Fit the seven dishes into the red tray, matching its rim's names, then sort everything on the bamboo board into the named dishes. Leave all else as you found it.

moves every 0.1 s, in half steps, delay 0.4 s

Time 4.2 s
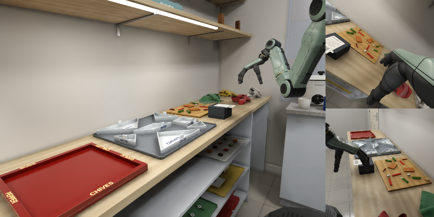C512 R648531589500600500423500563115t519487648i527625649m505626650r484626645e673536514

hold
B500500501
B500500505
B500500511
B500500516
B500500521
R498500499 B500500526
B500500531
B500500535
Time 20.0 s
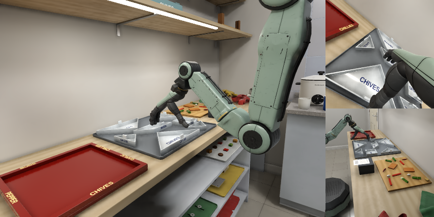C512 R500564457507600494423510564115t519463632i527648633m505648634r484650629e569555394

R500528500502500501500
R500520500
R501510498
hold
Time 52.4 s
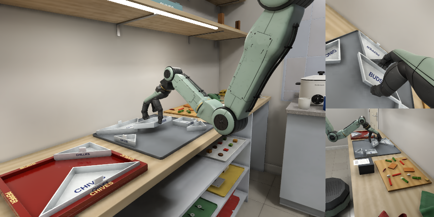C512 R481563494500600501423500564067t520513649i530599650m508599650r487550569e553547417

R420498412
R418498412
R419498413499498502500
R421498415
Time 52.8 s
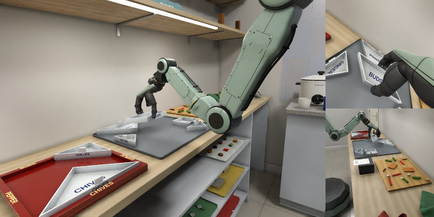C512 R472556485500600501423500564067t519513649i530599650m508599650r486551568e548546418

R422500413
R420498412
R418498412
R418498412
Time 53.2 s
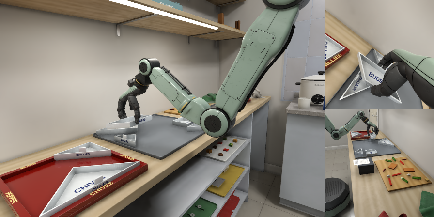C512 R454556465500600500423500563067t519513649i530599650m508599650r486552568e541546411

R419498413
R420498412
R422498413500498500500
R421496415
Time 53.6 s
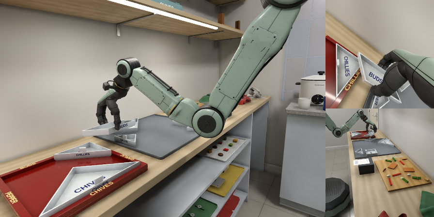C512 R438556448500600500423500563067t519513649i530599650m508599650r486552568e532543404

R419496413
R419498413
R422498416
R429500420
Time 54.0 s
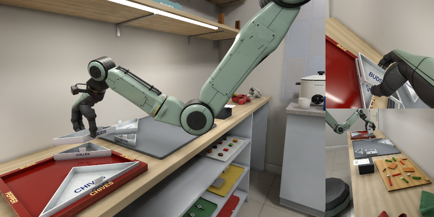C512 R418556426501600500422501563067t519513649i530599650m508599650r486552568e521538397

R449512444
R470524469
R488518489
R498504499
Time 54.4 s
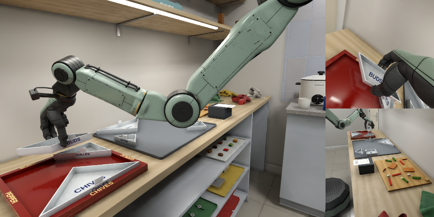C512 R400556407501600500422501563067t519513649i530599650m508599650r486552568e508529389

hold
hold
hold
hold
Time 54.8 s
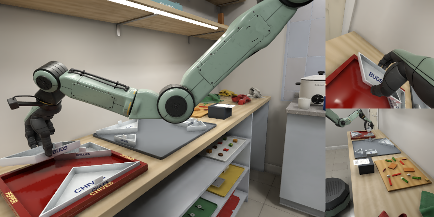C512 R394560400501600500422501563067t519513649i530599650m508599650r486552568e503524385

hold
R500498503
hold
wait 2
R498510499
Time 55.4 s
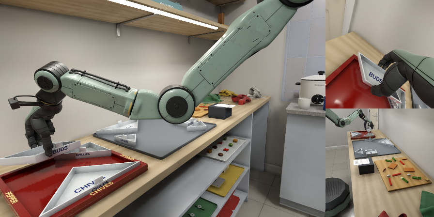C512 R394560400501600500422500563067t519513649i530599650m508599650r486552568e504524385

R498520499500502500500
R498524499
R498522499
R501524498
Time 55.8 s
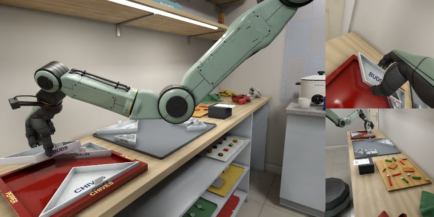C512 R394560401500600500422500563067t519513649i530599650m508599650r486552568e504524385

R501524498
R499526502
R498522503
hold
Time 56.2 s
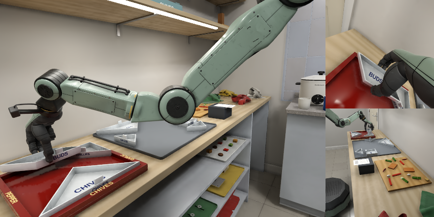C512 R394566401501600500423500563067t519513649i530599650m508599650r486552568e504525385

R502502501
hold
hold
Rt501515499i500493500m500492499
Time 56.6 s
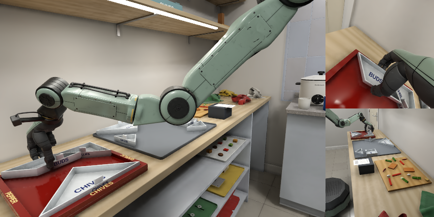C512 R393571401501600500423500563067t519513649i530599650m508599650r486552568e505525385

Rt500501500i499500500m500499500
Rt500499500i500501500m500501500
hold
Rt500501500i500501500m500501500
Rt500501500i500502500m500502500
Rt500496500i500506500m500506500r500500501
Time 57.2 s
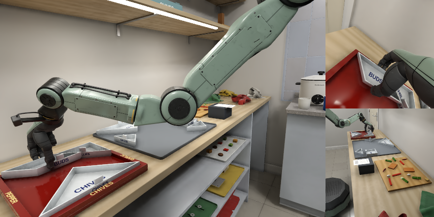C512 R394571401500600500423500563068t519511649i531599650m509599650r486552568e505526385

Rt500493500i500510500m500509500r500498505
Ri500510500m500509500r500499506
Rt500498500i500507499m499507500r500499506
R500502500i500500499r500499506
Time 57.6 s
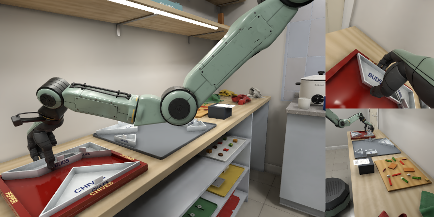C512 R394571401500600500423500563072t519509649i531600650m508601650r486552568e505526385

Ri500497500r500498505
Rt500501500m500499501r500498504
Rm501497501
Ri500499500m501496500
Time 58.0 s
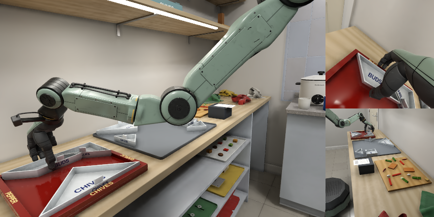C512 R394571401500600500423500563088t519504649i531611650m508609649r486551574e505526385

R500500497
R500496497i500498500m500499500
R500472500t500504500i500495500m500499500
R502448504t500508500i500492500m500499500
R512440518t500510500i500490500m500501500
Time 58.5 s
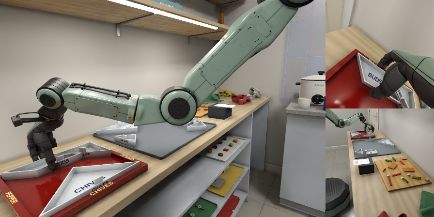C512 R394571401500600500423500563085t519505649i531607650m508609650r486548579e505526385

R524448539t500510500i500489500
R539470569t500510500i500489500
R553492591t500510500i500489500
R562500603t500509500i500489500
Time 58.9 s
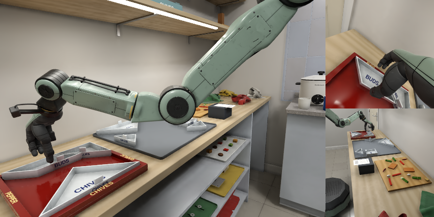C512 R394563401500600500423500563076t519510649i531601650m508609650r486548579e504525386

R564500607t500509500i500494500
R563500605t500509500i500495500
R564500604t500500499i500498500m500497500
R562500603t501511497i499492498m500490499r500500498
